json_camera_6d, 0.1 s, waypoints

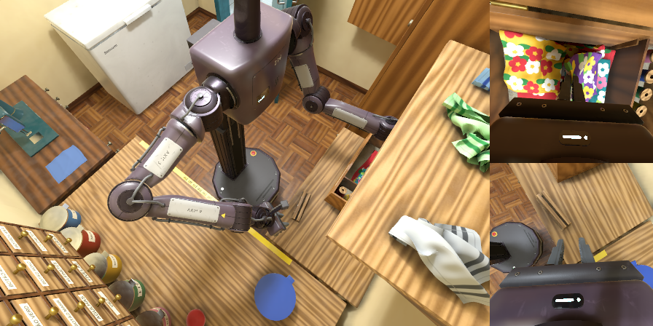R 147 221 881, 58 25 78, 42 73 -55, 29. L 623 45 989, 16 65 74, -64 65 -42, 3. Base. Camera 1879, -4 -41 -91
{"right": {"position": [0.147, 0.221, 0.881], "rotation": [0.702, -0.640, -0.312, 0.419, 0.726, -0.546], "gripper": 0.029}, "left": {"position": [0.623, 0.045, 0.989], "rotation": [0.754, 0.403, -0.518, -0.636, 0.646, -0.422], "gripper": 0.003}, "base": [0.000, 0.000, 0.000]}

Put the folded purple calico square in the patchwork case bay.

{"right": {"position": [0.147, 0.221, 0.880], "rotation": [0.700, -0.647, -0.302, 0.428, 0.718, -0.548], "gripper": 0.029}, "left": {"position": [0.638, 0.035, 1.013], "rotation": [0.755, 0.402, -0.518, -0.634, 0.648, -0.422], "gripper": 0.000}, "base": [0.000, 0.000, 0.000]}
